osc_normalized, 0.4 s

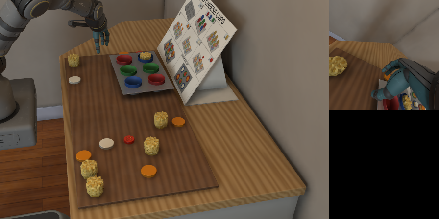R 423 284 87, 1 0 -100, 43 90 0, 54, tips 13 6 104, 18 73 105, 3 73 105. Base. Camera 286 -1123 788, 22 79 -57, 97 -25 3

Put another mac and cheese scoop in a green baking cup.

[-0.397, 0.079, -0.016, 0.000, 0.001, 0.039, -0.35, 0.000, 0.000, 0.000, 0.000, 0.000, 0.000, 0.000, 0.000, 0.000, 0.000, 0.000, 0.000]
